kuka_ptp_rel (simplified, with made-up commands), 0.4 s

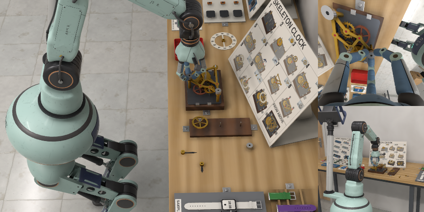R joints 1 0 113 0 56 -163, 382 -4 88, 0 0 -100, -95 31 0, 14, tips 0 -15 147, 14 7 146, -12 8 146. Torso joints 148. Base. Camera 302 -1231 1315, -2 66 -75, 100 -2 -4

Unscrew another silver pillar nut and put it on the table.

PTP_REL {A1 0.04, A2 -0.20, A3 -0.10, A4 0.05, A5 0.28, A6 -0.44}
GRIP(0.2)
SET_thumb({thumb_x 0.0, thumb_y -4.4, thumb_z 2.6})
SET_index({index_x 3.1, index_y 2.1, index_z 2.9})
SET_middle({middle_x -4.6, middle_y 1.9, middle_z 2.9})
